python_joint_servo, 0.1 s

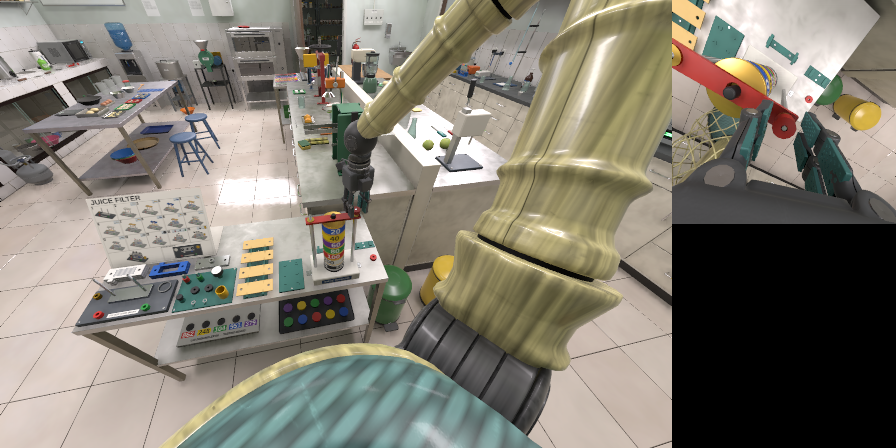R joints 170 32 -19 128 -44 -39 -156, 500 -473 331, -1 0 -100, -24 -97 1, 40. Torso joints 710. Base. Head -41 44. Camera 113 -54 803, 55 -47 -69, -65 -76 0
arm.servo_j([2.960, 0.551, -0.327, 2.239, -0.765, -0.681, -2.718])
arm.gripper.move(0.040)
torso.move(0.710)
base.move(0.000, 0.000, 0.000)
head.move(-0.711, 0.768)

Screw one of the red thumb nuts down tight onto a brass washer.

arm.servo_j([2.960, 0.551, -0.326, 2.240, -0.766, -0.680, -2.717])
arm.gripper.move(0.000)
